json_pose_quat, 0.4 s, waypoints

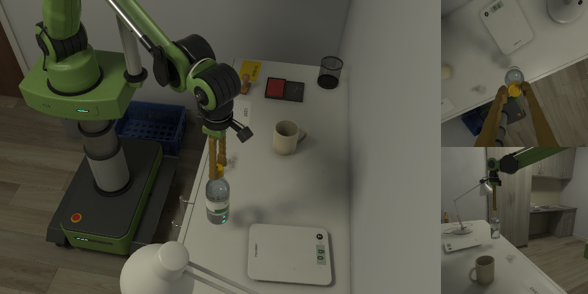R 509 623 263, 0 0 -100, 97 -24 0, 30. Camera 1168 759 1078, -66 -13 -74, -19 98 0
{"arm": {"position": [0.509, 0.623, 0.263], "rotation": [0.000, 0.787, 0.618, -0.002], "gripper": 0.030}}

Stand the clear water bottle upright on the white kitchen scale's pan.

{"arm": {"position": [0.556, 0.770, 0.269], "rotation": [-0.002, 0.786, 0.618, 0.001], "gripper": 0.000}}
